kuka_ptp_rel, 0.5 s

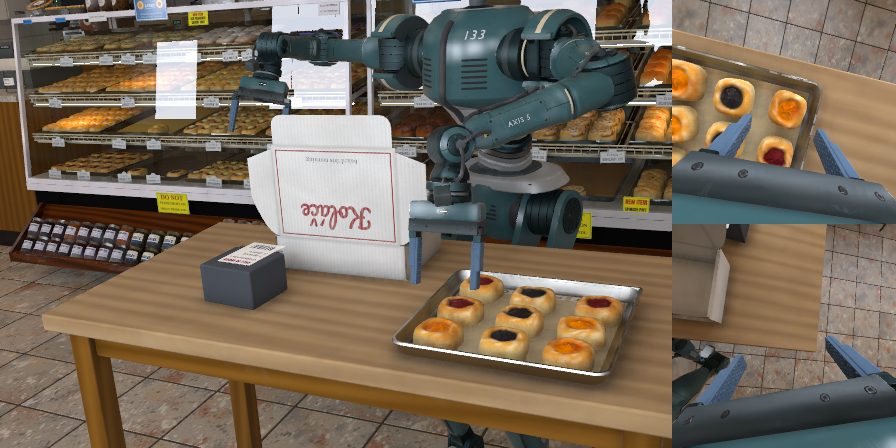R joints 91 100 -82 128 89 -73 -13, 375 -394 237, 42 10 -90, 62 -76 20, 110. L joints 88 48 -101 73 80 -68 49, 594 357 103, 23 10 -97, 35 -94 -1, 86. Torso joints 408. Base. Camera 1472 1105 559, -63 -72 -29, -73 68 -8

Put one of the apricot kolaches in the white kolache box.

L: PTP_REL {A1 -2.09, A2 -3.99, A3 0.58, A4 -6.63, A5 0.63, A6 1.48, A7 -2.43}
